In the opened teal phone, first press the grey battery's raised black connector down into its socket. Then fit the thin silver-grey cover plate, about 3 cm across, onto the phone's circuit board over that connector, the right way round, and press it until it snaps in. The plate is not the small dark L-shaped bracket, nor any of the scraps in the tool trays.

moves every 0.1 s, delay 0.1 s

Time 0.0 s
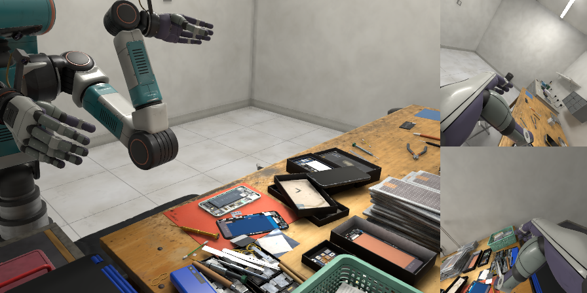C522 R445556396588544518525491404093t515490622i521603619m504605623r487605619l472601598e346592374 L492522505597524490490500401093t515510622i521397619m504395623r487394619l472399598e459590466

hold
Lt507496501i500497499m500499500
Lt534477501i501491496m500490498r500496499
Lt556447489i503477487m500481494r498486493l497496497
Lt551422469i505471479m500465482r497476485l494491493
Lt515414455i504474478m500470481r496471477l491485487
Lt488436462r497478481l492485485
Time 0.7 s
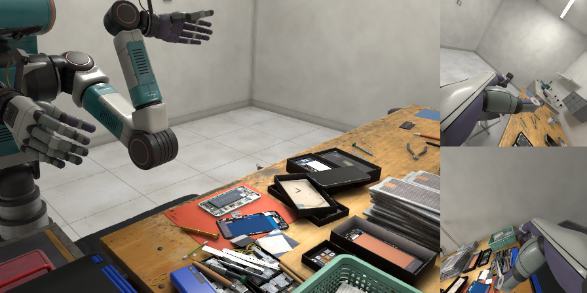C522 R445556396588544518525491404093t515490622i521603619m504605623r487605619l472601598e346592374 L492522505597524490490500401073t572462613i524375607m504374616r486381613l469394596e459590466

Lt478464478i501497497m501491492r498493493l495494494
Lt486487493i499505505m501496497r499498498l498498498
Lt493505504i493527521m500518514r500506506
Lt492521511i491556527m499566522r502545522l501519514
Lt484536511i493575518m500596499r506589508l509557516
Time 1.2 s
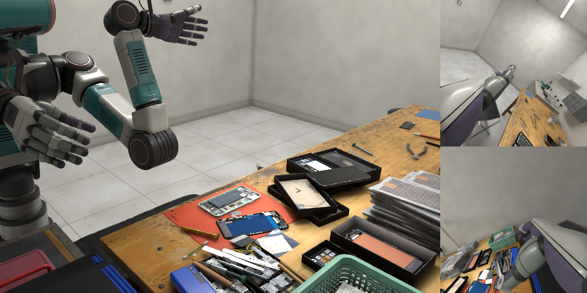C522 R445556396588544518525491404093t515490622i521603619m504605623r487605619l472601598e346592374 L492522505597524490490500401021t557399577i524370603m505357605r483362598l461382584e459590466

Lt472544501i498559506m502586470r508594476l516576496
Lt473534496i500531498l516564473
Lt481522494m503515480l514531471
Lt491508495m500504493r501505491l508508486
Lt497503497i500503499m500501497r500502493l503502494
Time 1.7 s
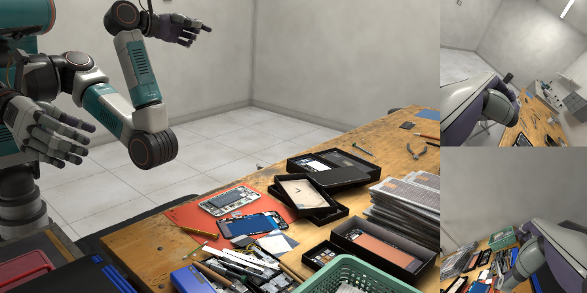C522 R445556396588544518525491404093t515490622i521603619m504605623r487605619l472601598e346592374 L492522505597524490490500401000t526450584i517444621m506463590r491466585l479466577e459590466

L500498499t498502499
L501494496502502498500t498502499i501505499l500500497e502500503
L503487489505504494500l500500499e506502509
R499499501 L504479480509507491500e510503514
L505474469512510489500e513502519
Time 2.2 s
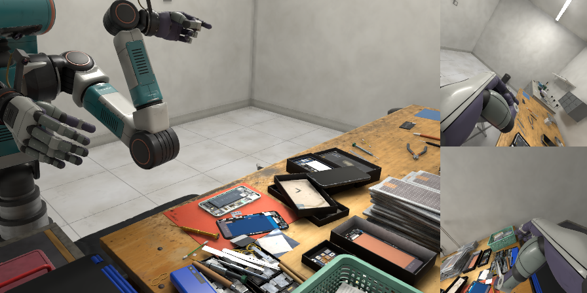C522 R445556396588544518525491404093t515490622i521603619m504605623r487605619l472601598e346592374 L493519502597520488487504401000t522454580i518449620m506463587r491468578l480468571e460590468

L505472459516513487500e515502525
L505475448519516487500e517502530
L504483436522518488500e517501535
L503496427525521491500e517500540
L504514422528522495500e517499543
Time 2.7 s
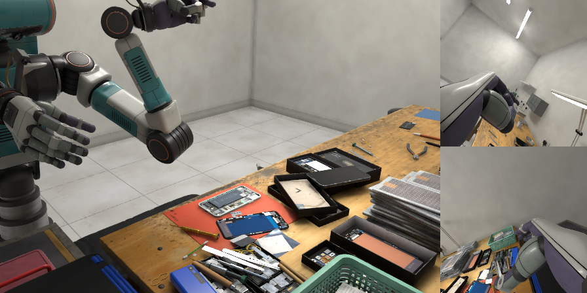C522 R445556396588544518525491404093t515490622i521603619m504605623r487605619l472601598e346592374 L495506476594506468468540414000t521455580i518450619m506463587r491468578l481468571e469590482

L506535422529522500500e516498546
L507556428530522506500e513495548
L509574441530519511500e511493549
L510588457529516516500e509492548
L511597475528512519500e506490546
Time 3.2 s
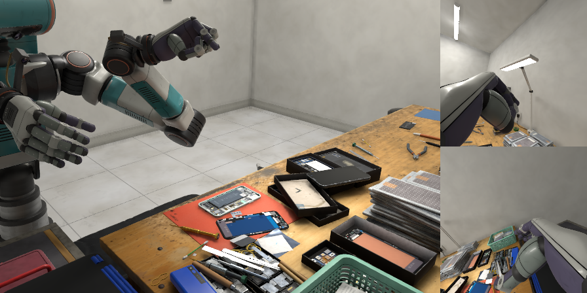C522 R444556396588543518525491404093t515490622i521603619m504605623r487605619l472601598e346591374 L499530436575535444440571464000t521455580i518450619m506463587r491468578l481468571e476588506

R500499500 L510597493526508521500e504489543
L508591507523504521500e502488539
L506581517519501520500e500488533
L504567522516499517500e499490527
L502551522512498514500e499492520
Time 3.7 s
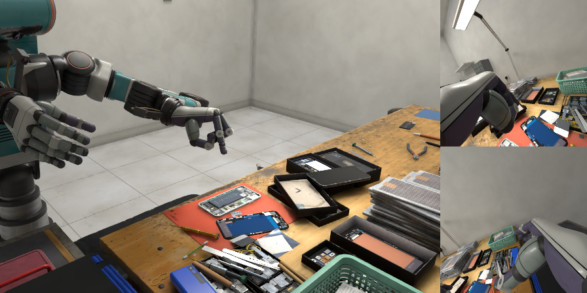C522 R445556396588544518525491404093t515490622i521603619m504605623r487605619l472601598e346591374 L503582434547580463414551501000t521455580i518450619m506463587r491468578l481468571e478583528

L501534517508498510500e499494513
L500517510505498505500e500496507
L500505504
hold
hold
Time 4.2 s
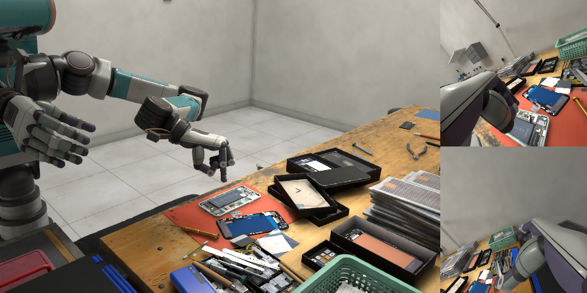C522 R445556396588544518525491404093t515490622i521603619m504605623r487605619l472601598e346591374 L503599442535591476407537504000t521455580i518450619m506463587r491468578l481468571e478580535

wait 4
L499499500
hold
hold
L500500500
L500507499
L499516498
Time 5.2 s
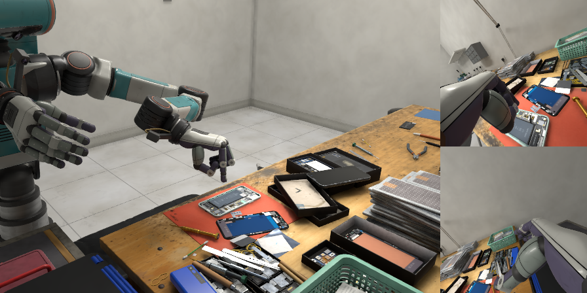C522 R445556396588544518525491404093t515490622i521603619m504605623r487605619l472601598e346592374 L503599441535590476407537504000t521455580i518450619m506463587r491468578l481468571e478580535

L499520497
L500520497
L501517497
L502513497
L502510497
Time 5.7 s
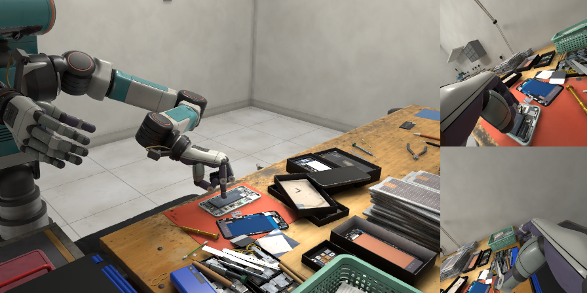C522 R445556396588544518525491404093t515490622i521603619m504605623r487605619l472601598e346592374 L503609440535591476407537504000t521455580i518450619m506463587r491468578l481468571e476584534

L502509497
L502508497
L502508498
L501508499
L500508500
